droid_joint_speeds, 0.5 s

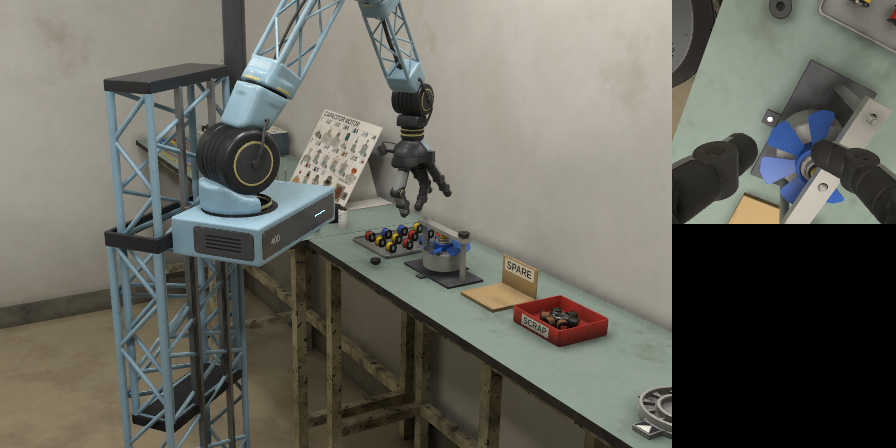R joints -60 28 12 119 -11 33 4, 255 529 183, 1 1 -100, 25 97 1, 37, tips 0 -31 176, 30 125 157, 0 30 177, -30 125 157. Torso joints 562. Base. Camera 969 -1486 793, -40 87 -30, 91 42 -1

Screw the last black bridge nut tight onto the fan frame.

[0.18, 0.06, 0.49, 0.03, -0.40, 0.06, -1.43, 0.75, 0.000, 0.000, 0.000, 0.000, 0.000, 0.000, 0.000, 0.000, 0.000, 0.000, 0.000, 0.000, 0.000, 0.000, 0.000, 0.000]
